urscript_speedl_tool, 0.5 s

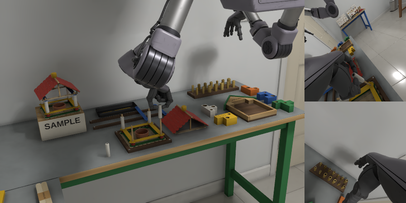R 393 311 1614, 0 100 0, -39 0 92, 96, tips 15 -12 123, 26 105 124, 5 106 125, -16 106 122, -40 102 103. L 8 489 1141, 0 100 0, -92 0 -39, 3, tips 15 -32 108, 22 -55 110, 5 -44 69, -11 -41 62, -27 -39 56. Base. Camera 628, -2 37 93, 100 5 0

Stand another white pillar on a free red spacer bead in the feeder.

speedl(in_tool([0.000, 0.000, 0.000, 0.00, 0.00, 0.00]), a=5) # right
rq_move(0) # right
set_thumb([0.000, 0.000, 0.000]) # right
set_index([0.000, 0.000, 0.000]) # right
set_middle([0.000, 0.000, 0.000]) # right
set_ring([0.000, 0.000, 0.000]) # right
set_little([0.000, 0.000, 0.000]) # right
speedl(in_tool([-0.001, 0.000, 0.073, 0.00, 0.00, 0.00]), a=5) # left
rq_move(254) # left
set_thumb([0.000, 0.000, 0.000]) # left
set_index([0.000, 0.000, 0.000]) # left
set_middle([0.000, 0.000, 0.000]) # left
set_ring([0.000, 0.000, 0.000]) # left
set_little([0.000, 0.000, 0.000]) # left
set_base([0.000, 0.000, 0.000])
